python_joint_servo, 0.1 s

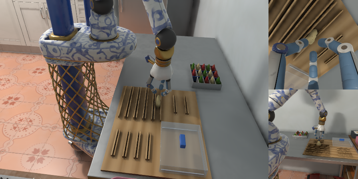R joints 51 42 5 103 3 40 -64, 377 -310 90, 0 13 -99, 97 25 3, 25, tips 0 -20 147, 18 10 147, -18 10 147. Torso joints 579. Base. Camera 354 -1044 629, -10 80 -60, 99 13 2
arm.servo_j([0.889, 0.740, 0.082, 1.797, 0.055, 0.707, -1.125])
arm.gripper.move(0.025)
arm.move_thumb(0.000, -0.020, 0.147)
arm.move_index(0.018, 0.010, 0.147)
arm.move_middle(-0.018, 0.010, 0.147)
torso.move(0.579)
base.move(0.000, 0.000, 0.000)

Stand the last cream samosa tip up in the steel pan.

arm.servo_j([0.889, 0.750, 0.083, 1.794, 0.052, 0.700, -1.131])
arm.gripper.move(0.024)
arm.move_index(0.017, 0.010, 0.147)
arm.move_middle(-0.017, 0.010, 0.147)
